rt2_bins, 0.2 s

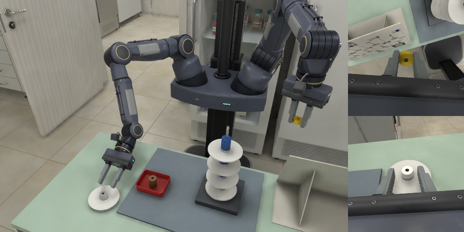R 712 -275 57, 93 -5 -38, -5 -100 0, 43. L 567 311 356, 0 0 -100, -43 -90 0, 25. Base. Camera 1296 189 824, -78 -27 -56, -32 95 -2

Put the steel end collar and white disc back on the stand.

0 136 128 122 128 128 128 156 128 128 128 128 128 128 255 128 128 128
